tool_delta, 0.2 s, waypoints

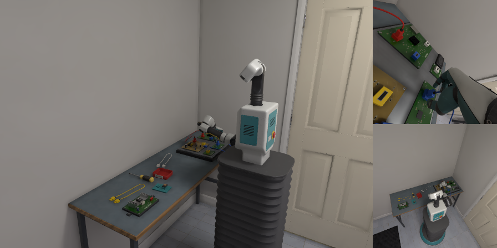R 256 804 2042, 21 98 -7, 54 -5 84, 19, tips 15 23 124, 15 71 125, 7 44 73, -10 41 62, -22 39 57. Base. Camera 888, 0 31 95, 100 -1 0

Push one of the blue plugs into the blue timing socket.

R493502469500500500503t500498500i500502500m500500503r500500502l500500502 B500500500
